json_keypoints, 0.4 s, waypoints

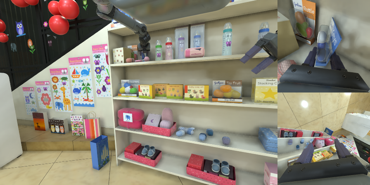R 359 -231 935, 2 70 -72, -54 61 58, 70. L 795 458 1078, 80 43 -42, 47 -88 0, 45. Base. Camera -402 -98 937, 88 46 -15, 46 -89 -5
{"right": {"points": [356.3, -315.0, 1020.7, 383.3, -259.0, 908.7, 335.0, -203.7, 960.8]}, "left": {"points": [699.5, 406.2, 1128.6, 811.0, 429.0, 1078.4, 780.0, 486.6, 1078.3]}, "base": [0.0, 0.0, 0.000]}

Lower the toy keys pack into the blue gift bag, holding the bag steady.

{"right": {"points": [356.1, -315.1, 1020.9, 383.1, -259.1, 908.9, 334.8, -203.8, 961.0]}, "left": {"points": [687.8, 399.8, 1128.7, 798.2, 424.1, 1078.4, 770.0, 477.4, 1078.3]}, "base": [-0.1, 0.2, 0.001]}
